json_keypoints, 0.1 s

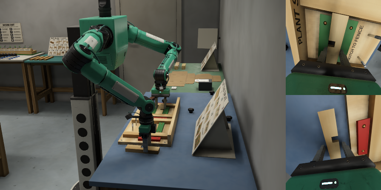R 373 -507 26, 1 0 -100, 6 100 0, 58. L 371 24 43, -1 0 -100, -100 1 1, 41. Base. Camera 616 -1826 681, -18 94 -29, 98 18 -3
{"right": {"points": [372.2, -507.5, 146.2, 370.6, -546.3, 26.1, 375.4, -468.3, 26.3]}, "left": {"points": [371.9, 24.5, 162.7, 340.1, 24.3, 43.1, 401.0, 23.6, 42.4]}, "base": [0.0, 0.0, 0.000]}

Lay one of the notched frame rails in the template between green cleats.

{"right": {"points": [372.2, -508.4, 146.0, 371.4, -532.2, 25.9, 374.4, -484.2, 26.0]}, "left": {"points": [372.1, 24.4, 162.2, 333.0, 24.3, 42.7, 407.9, 23.4, 41.7]}}
